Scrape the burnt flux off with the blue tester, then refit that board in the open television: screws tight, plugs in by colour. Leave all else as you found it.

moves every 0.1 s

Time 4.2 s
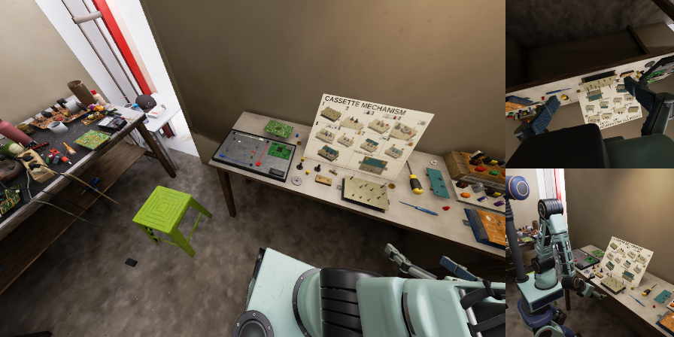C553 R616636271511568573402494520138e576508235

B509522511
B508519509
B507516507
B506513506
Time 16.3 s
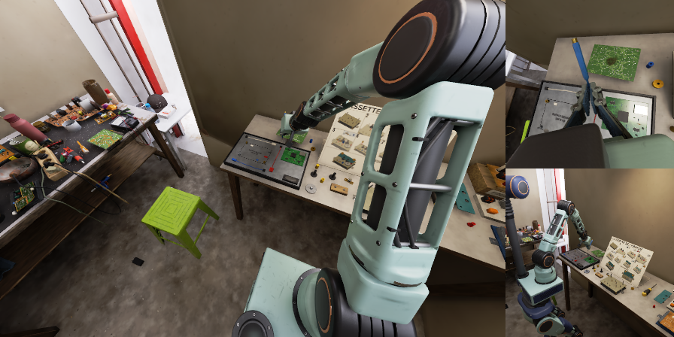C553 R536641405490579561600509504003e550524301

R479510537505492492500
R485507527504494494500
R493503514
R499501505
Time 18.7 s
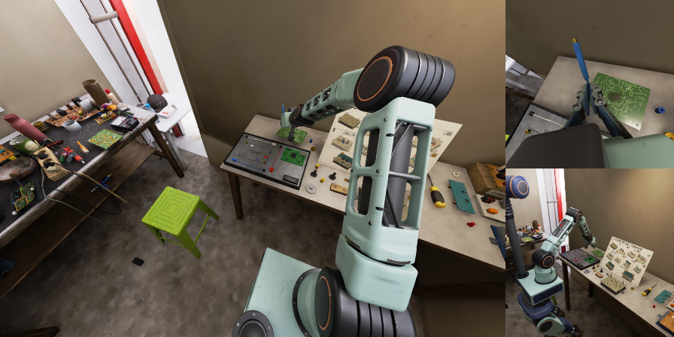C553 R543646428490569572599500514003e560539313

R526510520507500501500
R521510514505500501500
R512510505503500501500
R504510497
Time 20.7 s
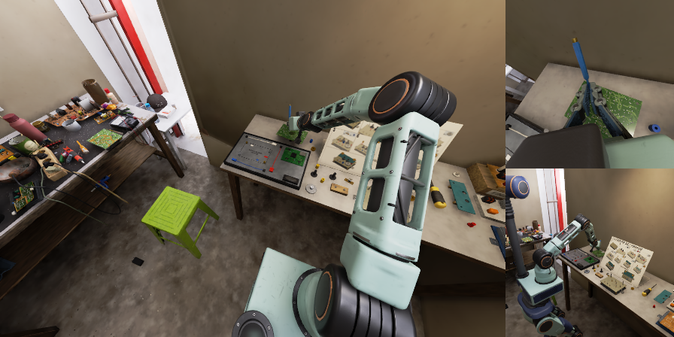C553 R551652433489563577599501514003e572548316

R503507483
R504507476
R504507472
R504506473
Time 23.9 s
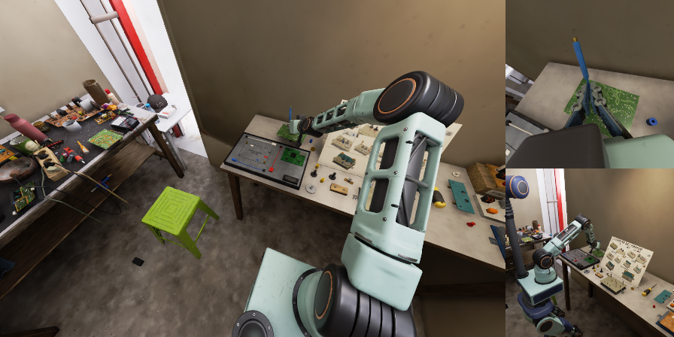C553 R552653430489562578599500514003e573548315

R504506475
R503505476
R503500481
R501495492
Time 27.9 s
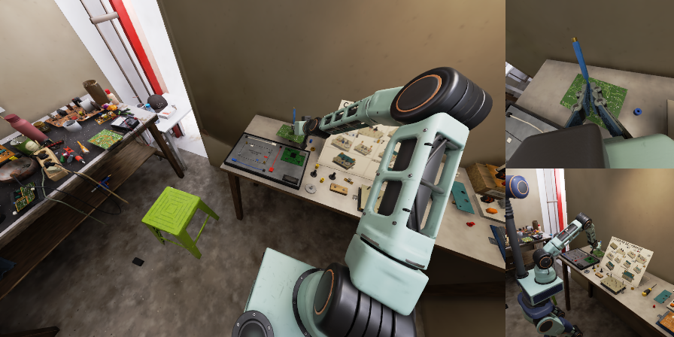C553 R556651429489563577599501514003e578545311

R494507535
R499510502
R503507482
R504506475
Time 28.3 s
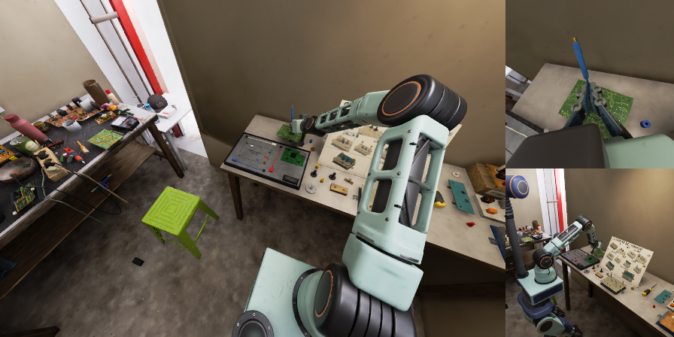C553 R555653431489562578599500514003e576549315

R504506472
R504505473
R503500479
R501494491
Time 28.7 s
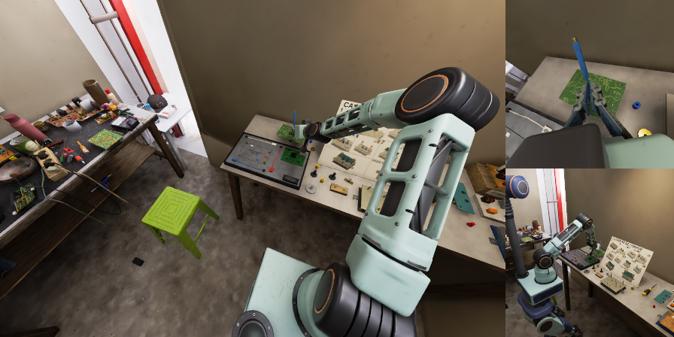C553 R557653422489562577599501514003e579545310

R497494523
R494499548
R495508534
R500510502
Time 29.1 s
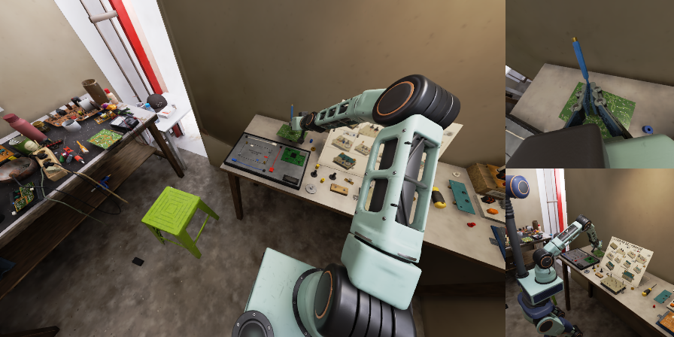C553 R555653434489563577599501514003e574550315

R503506483
R504506476
R504506473
R504505473
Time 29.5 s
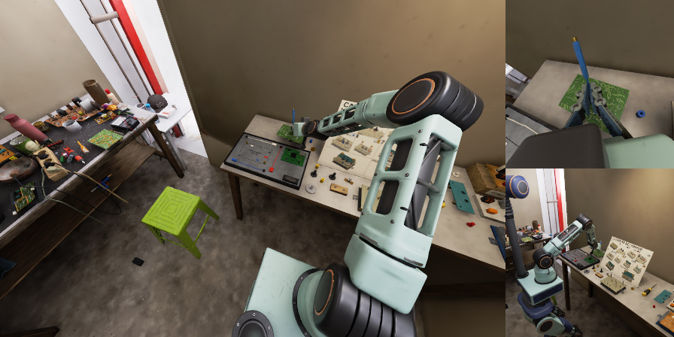C553 R556653425489562578599500514003e578547312

R503500479
R501494491
R497493523
R494498547
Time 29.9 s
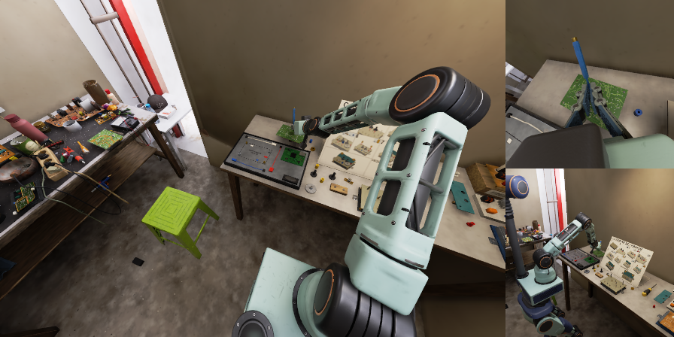C553 R556651429489563577599501514003e577545311

R495508532
R500511502
R503506483
R504506476
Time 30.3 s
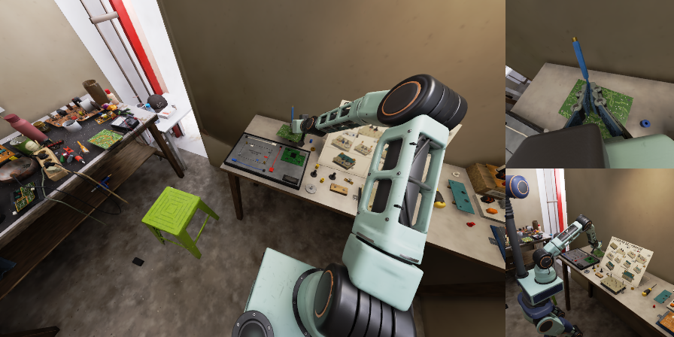C553 R555653432489562578599500514003e576549315

R503506474
R503505474e510491488
R503499480
R502494491
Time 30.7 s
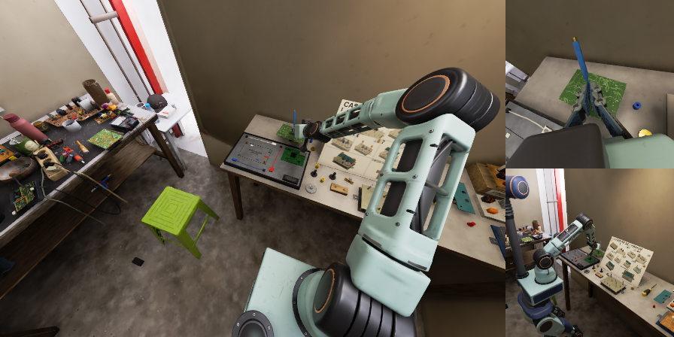C553 R556653422489562577599501514003e580545310

R497493522
R494499546
R495508532
R499510503
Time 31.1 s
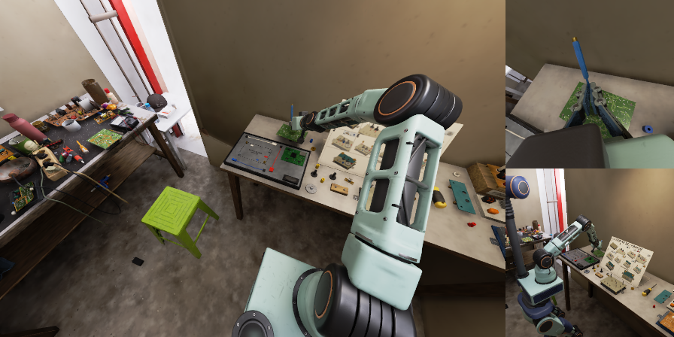C553 R555653433489563576599501514003e575549315

R503506483
R504506476
R504506474
R504505475
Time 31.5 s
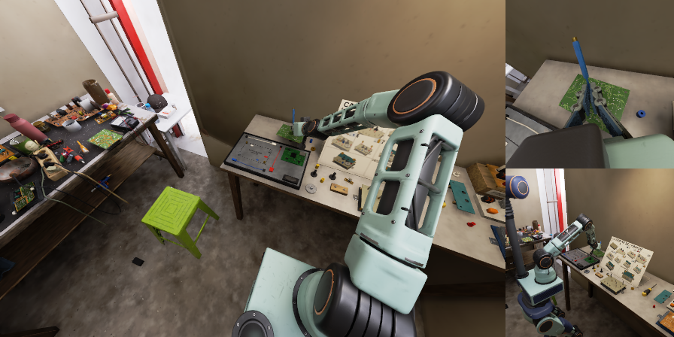C553 R556653425489562578599500514003e578547312

R503499480
R501494492
R497493522
R494499546
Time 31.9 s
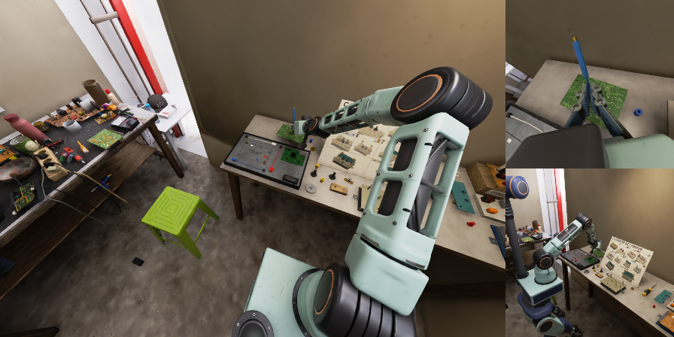C553 R556651429489563577599501514003e578545311

R496508532
R500510502
R503506483
R504506477
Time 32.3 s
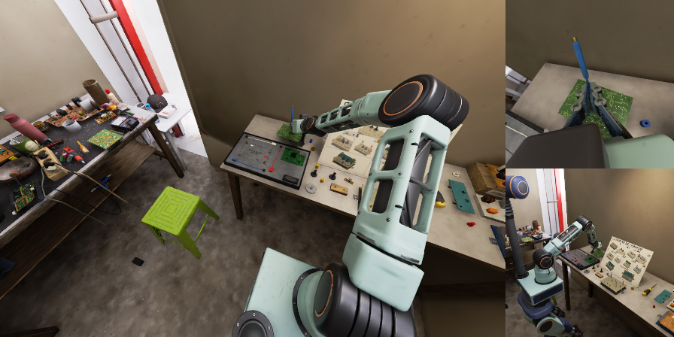C553 R555653430489562578599500514003e576549314

R503506475
R503505475
R503499480
R502494491
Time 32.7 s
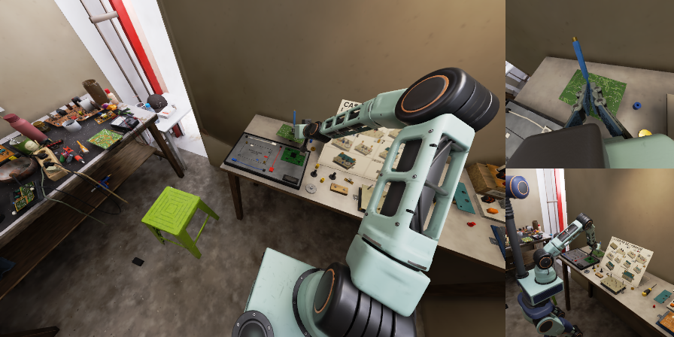C553 R556653422489562577599501514003e579545310

R498493521
R494499544
R495508530
R499510501
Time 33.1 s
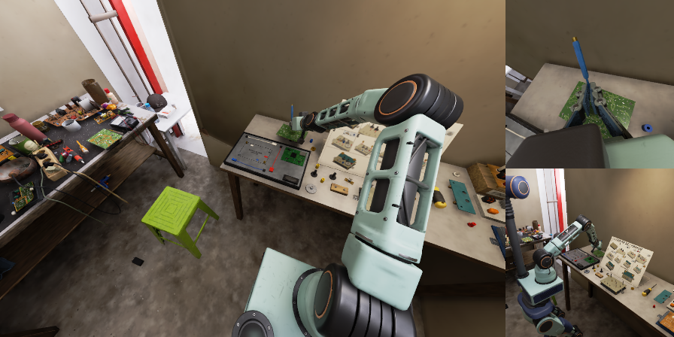C553 R555653433489563576599501514003e575549315

R503506484
R504505478
R503505476
R503504476
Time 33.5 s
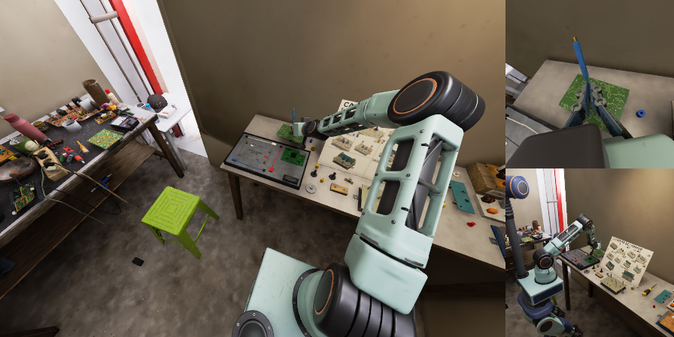C553 R556653425489561578599500514003e578547312

R503499482
R502494488
R501493495
hold
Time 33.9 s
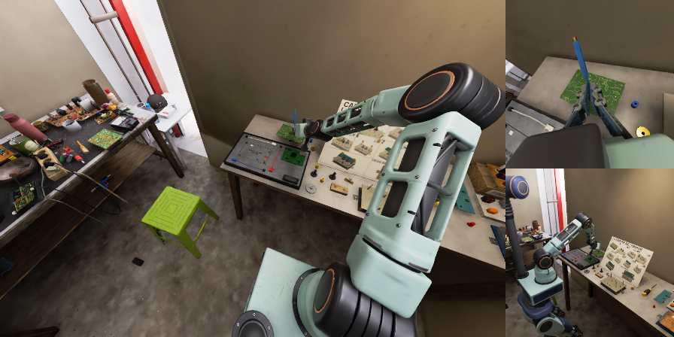C553 R557651421489563577599501514003e579543309

R500500500
hold
hold
hold
R503500527
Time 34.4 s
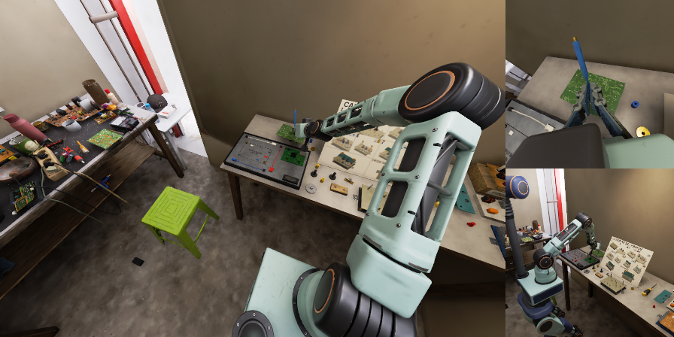C553 R557651421489563577599501514003e579543309

R506501548
R505508533
R503510502
R502506484
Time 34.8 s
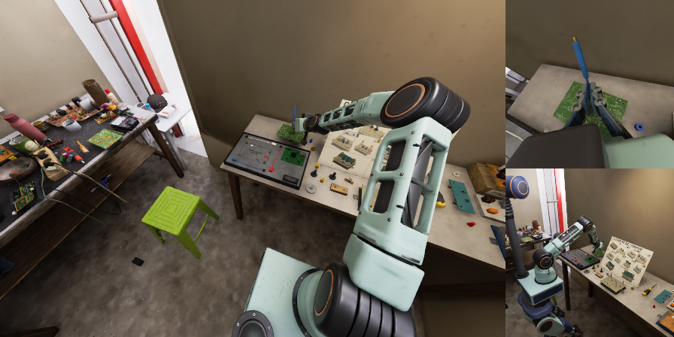C553 R559653432489562577599500514003e578550314

R503505478
R503505477
R503504477
R502499482
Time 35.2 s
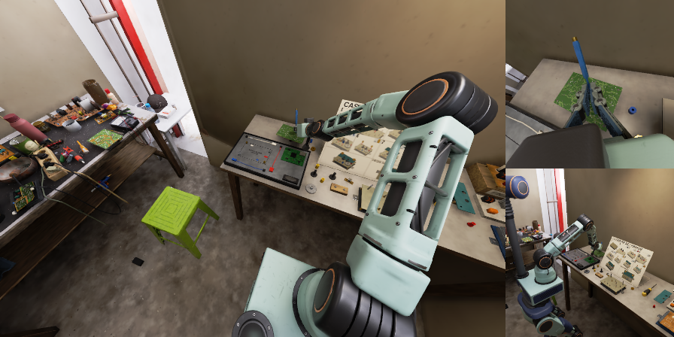C553 R560653423489562577599500514003e581546310

R501494492
R497493521
R494498544
R496507530
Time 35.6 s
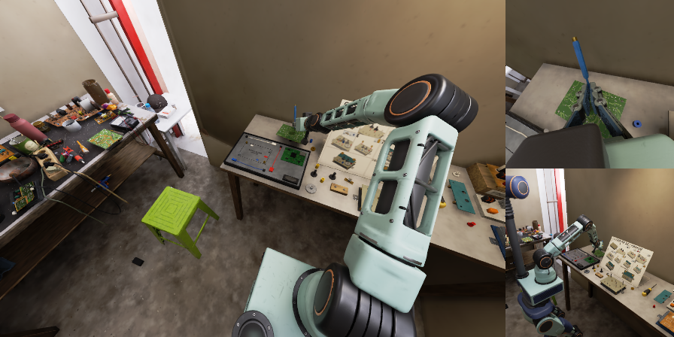C553 R558652433489564576599501514003e578548313

R500510501
R503506483
R503505479
R503505477
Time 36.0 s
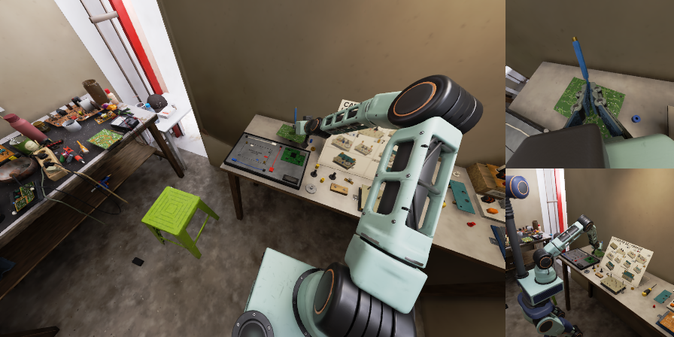C553 R559653428489562578599500514003e580549312

R503504477
R503499482
R501494493
R497493521
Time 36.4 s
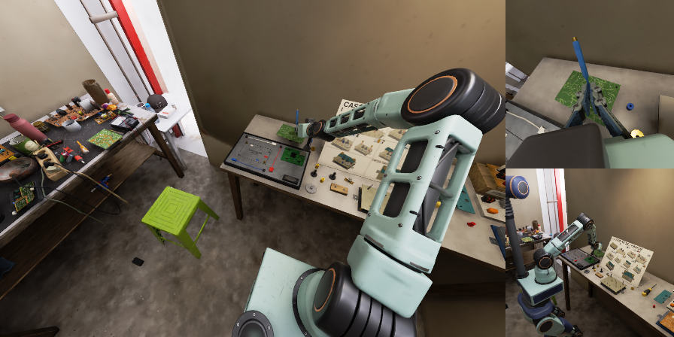C553 R560651424489563577599501514003e581545309

R494498542
R496507528
R500511501
R503507484
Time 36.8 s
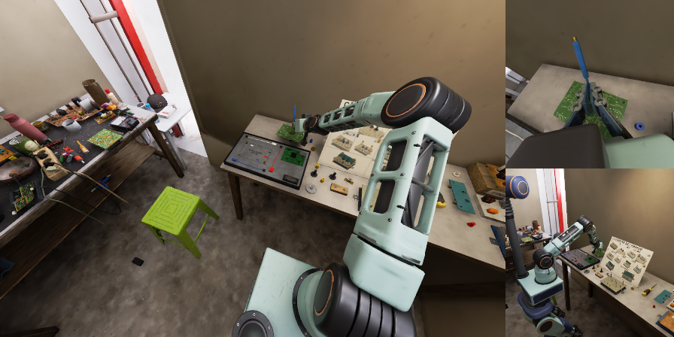C553 R558653432489562578599500514003e578550314

R504505479
R503505478
R503504478e509492490
R502499482e508491490
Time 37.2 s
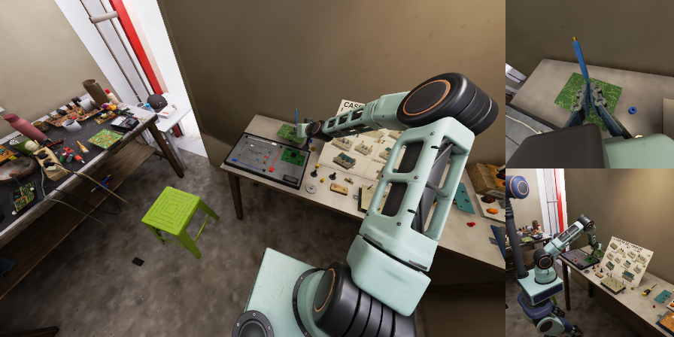C553 R560653423489562577599500514003e582547310

R502494492
R498493521
R495498542
R496507528
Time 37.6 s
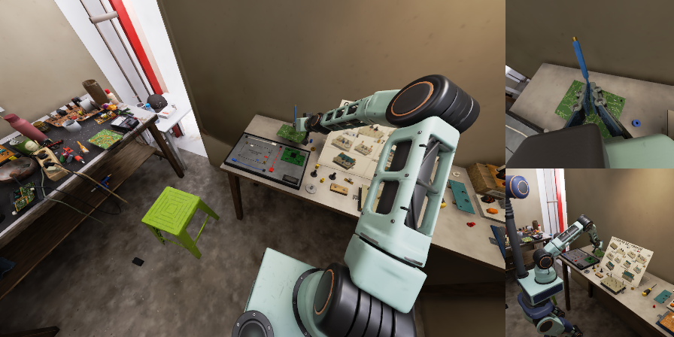C553 R558652433488564576599501514003e579549312

R499510501
R502506484
R503505480
R503505478
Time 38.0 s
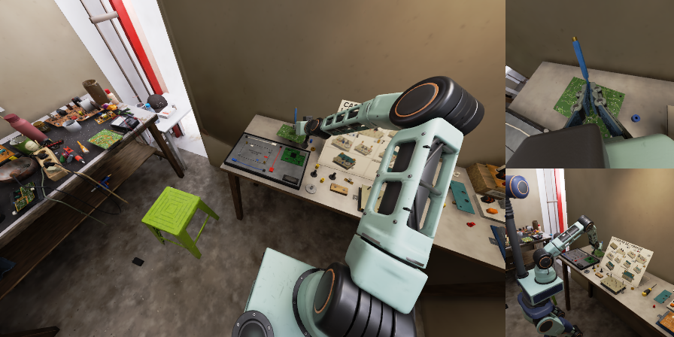C553 R559653428489562578599500514003e581549312

R503504479
R502499483
R501494492
R498493519
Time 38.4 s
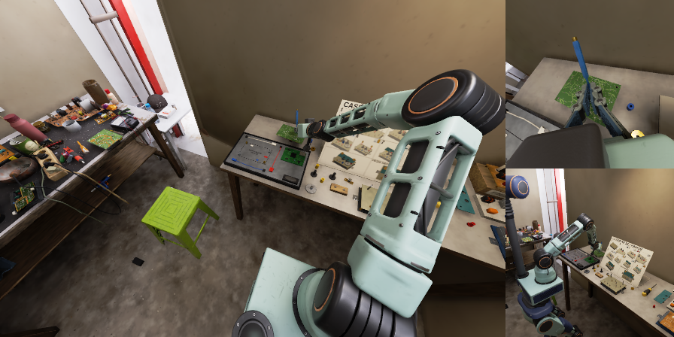C553 R560652423489563577599501514003e582545309

R495498539
R496507527
R500510500
R503507485
